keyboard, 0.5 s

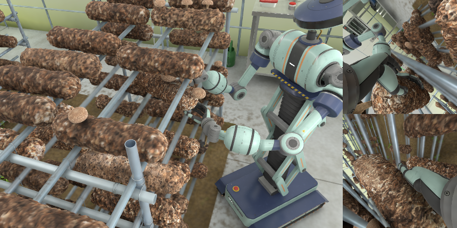R -96 891 1188, -81 -29 -51, -43 89 18, 0, tips 56 103 75, 23 110 122, 3 101 125, -13 96 121. L 40 939 1063, -78 -8 62, -56 -32 -76, 51, tips 16 -14 125, 21 -80 125, 4 -80 125, -13 -82 122. Camera 2036, -4 67 74, 100 6 0

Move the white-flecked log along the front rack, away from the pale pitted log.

R> d35 w95 e4 index 1 -2 1 middle 0 -5 0 L> d26 r1 w87 e4 x2
